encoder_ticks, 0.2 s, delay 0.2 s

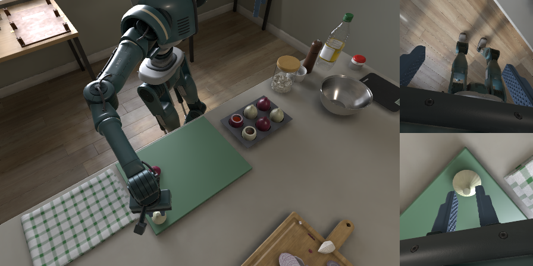R joints 54 86 -62 54 -86 82 -151, 329 -712 979, 1 1 -100, -88 -47 -2, 26. L joints 126 43 -96 108 120 -99 66, 380 163 1230, 0 0 -100, 0 -100 0, 110. Torso joints 468. Base. Camera 556 -894 1748, -23 54 -81, 92 39 0
2662,3024,1344,2658,1066,2983,329,26,3477,2538,953,3282,3418,921,2803,110,468,0,0,2048

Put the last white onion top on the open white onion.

2635,3016,1331,2651,1087,2947,325,26,3477,2538,953,3282,3418,921,2803,110,468,0,0,2048
